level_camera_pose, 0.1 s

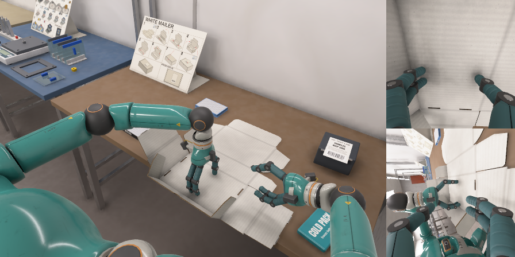R 194 609 560, -66 40 64, 28 92 -28, 59, tips 0 -39 146, 12 37 146, -12 37 147. L 47 707 650, 8 99 -8, 63 1 78, 93, tips 0 55 146, 12 -55 147, -12 -54 146. Base. Camera 1577, 1 60 80, 100 -1 0
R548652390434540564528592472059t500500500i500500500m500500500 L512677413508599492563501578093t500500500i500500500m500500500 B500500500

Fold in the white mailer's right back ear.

R559651395436539566527592472059t500499500i500499500 L511679411513599505562488578087t500498501i500504501
